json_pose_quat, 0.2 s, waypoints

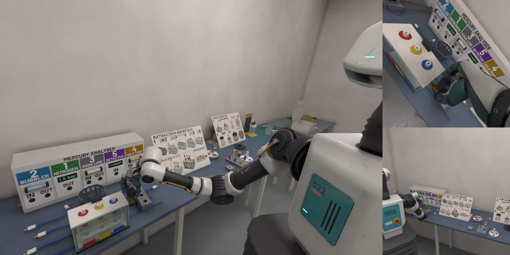R 508 -449 145, -1 0 -100, 79 -61 0, 52, tips 15 13 124, 23 80 125, 6 80 125, -10 41 66, -21 39 59. Base. Camera 398 223 685, -19 -93 -33, -98 17 7
{"arm": {"position": [0.508, -0.449, 0.145], "rotation": [0.000, 0.898, 0.441, -0.004], "gripper": 0.052, "thumb": [0.015, 0.013, 0.124], "index": [0.023, 0.080, 0.125], "middle": [0.006, 0.080, 0.125], "ring": [-0.010, 0.041, 0.066], "little": [-0.021, 0.039, 0.059]}, "base": [0.000, 0.000, 0.000]}

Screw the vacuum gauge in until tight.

{"arm": {"position": [0.509, -0.449, 0.146], "rotation": [-0.002, 0.767, 0.641, 0.000], "gripper": 0.049, "thumb": [0.015, 0.016, 0.124], "index": [0.023, 0.078, 0.125], "middle": [0.006, 0.078, 0.125], "little": [-0.022, 0.039, 0.059]}}
